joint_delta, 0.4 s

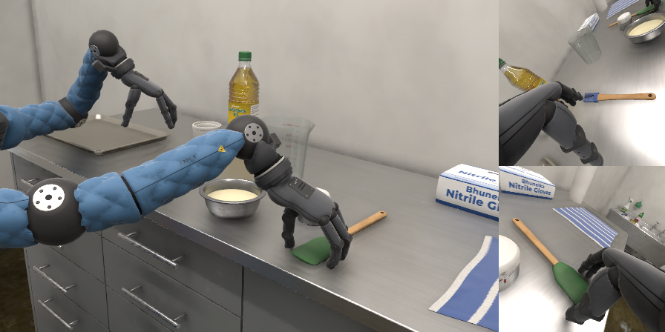R joints 103 -1 -50 32 26 -80 58, 825 -130 17, 10 11 -99, 86 -51 3, 66, tips 16 4 124, 27 85 125, 6 88 125, -16 86 121. L joints 81 71 -22 122 80 -107 39, 483 377 104, 0 0 -100, -100 0 0, 96, tips 17 13 122, 29 -106 123, 6 -107 125, -18 -107 121. Torso joints 182. Camera 656 -827 400, 7 94 -32, 100 -7 3

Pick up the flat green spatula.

R494502497504497502505475t501503500i498483500m500482500r502481500 L502498499499499499500500
